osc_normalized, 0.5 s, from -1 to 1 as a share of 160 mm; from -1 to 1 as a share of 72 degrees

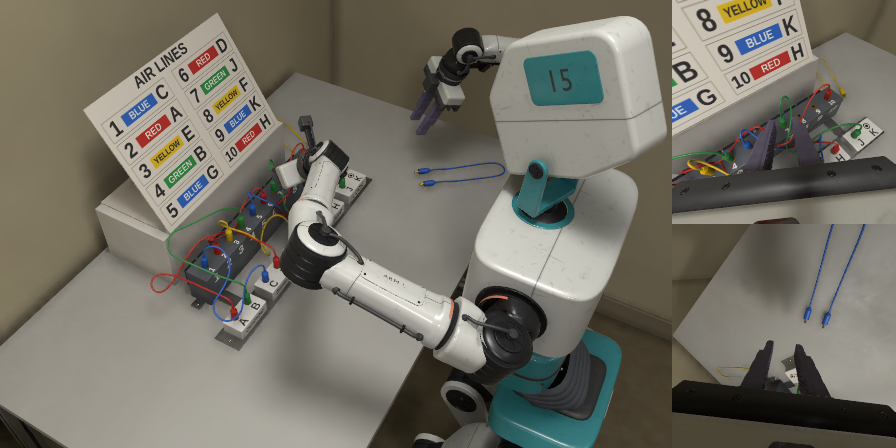R 455 -395 156, 35 0 -94, -67 70 -25, 36. L 634 -57 169, 65 -33 -68, -45 -89 1, 28. Base. Camera -19 857 1173, 34 -60 -72, -87 -50 1

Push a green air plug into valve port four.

[0.000, 0.000, 0.000, 0.000, 0.000, 0.000, 0.44, 0.035, 0.000, -0.082, -0.001, -0.007, -0.028, 0.57, 0.000, 0.000, 0.000]
